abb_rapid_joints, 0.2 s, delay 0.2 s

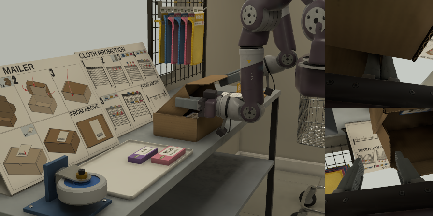R joints 0 11 75 107 -11 -81 -3, 427 -145 154, 91 20 -37, -21 98 0, 62. L joints -28 40 83 62 32 -96 7, 487 91 119, 100 6 3, -5 100 -8, 7. Torso joints 754. Base. Camera -54 1307 415, 43 -87 -23, -90 -44 0
T_ROB_R: MoveAbsJ [-0.2,11.3,75.0,106.9,-11.2,-81.3,-2.7], vmax, fine, tool0;
T_ROB_R: g_MoveTo 61.8;
T_ROB_L: MoveAbsJ [-28.2,39.8,82.6,61.9,31.6,-95.7,7.0], vmax, fine, tool0;
T_ROB_L: g_MoveTo 6.6;
Set_torso [754.0];
Set_base [0.0,0.0,0.0];

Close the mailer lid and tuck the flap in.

T_ROB_R: MoveAbsJ [0.7,-4.0,61.4,118.5,-24.2,-57.3,-26.5], vmax, fine, tool0;
T_ROB_L: MoveAbsJ [-28.3,41.4,82.2,60.7,31.8,-95.5,7.0], vmax, fine, tool0;
T_ROB_L: g_MoveTo 4.1;
Set_torso [759.7];
